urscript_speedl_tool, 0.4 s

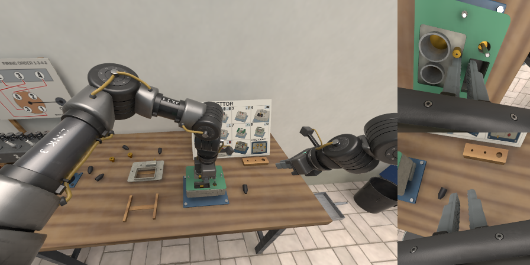R 303 438 351, -28 82 50, 87 0 49, 14. L 29 518 346, 0 100 0, 8 0 -100, 10. Base. Camera 1474, 0 63 77, 100 0 0

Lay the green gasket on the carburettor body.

speedl(in_tool([0.000, 0.000, 0.000, 0.00, 0.00, 0.00]), a=5) # right
rq_move(223) # right
speedl(in_tool([-0.001, 0.000, 0.004, 0.01, 0.00, 0.00]), a=5) # left
rq_move(255) # left
set_base([0.000, 0.000, 0.000])
